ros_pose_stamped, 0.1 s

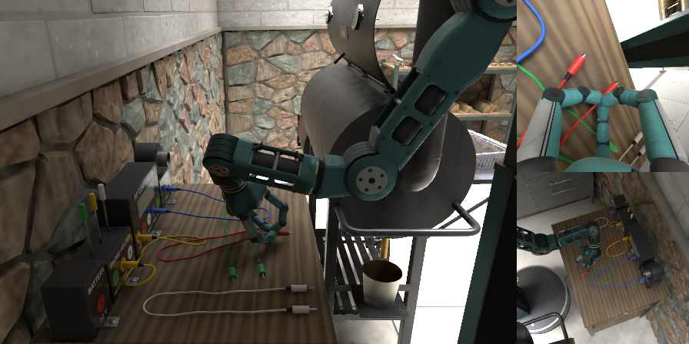R 391 -138 900, -58 1 -81, -40 87 29, 0, tips 0 -10 137, 4 2 134, -9 5 138. Base. Camera 493 626 1354, -8 -93 -37, -100 9 -2
pose: {position: {x: 0.3914, y: -0.1381, z: 0.9003}, orientation: {x: 0.243, y: -0.920, z: -0.081, w: 0.295}}
gripper: {position: 0.0000}
thumb: {thumb_x: 0.0000, thumb_y: -0.0097, thumb_z: 0.1373}
index: {index_x: 0.0041, index_y: 0.0023, index_z: 0.1339}
middle: {middle_x: -0.0090, middle_y: 0.0052, middle_z: 0.1376}
base: {forward: 0.0000, left: 0.0000, turn_left: 0.000}

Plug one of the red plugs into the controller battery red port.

pose: {position: {x: 0.4254, y: -0.1356, z: 0.9327}, orientation: {x: 0.177, y: -0.939, z: -0.112, w: 0.271}}
gripper: {position: 0.0161}
thumb: {thumb_x: 0.0000, thumb_y: 0.0103, thumb_z: 0.1203}
index: {index_x: -0.0159, index_y: -0.0092, index_z: 0.1144}
middle: {middle_x: 0.0150, middle_y: -0.0093, middle_z: 0.1121}
base: {forward: 0.0001, left: 0.0000, turn_left: 0.000}
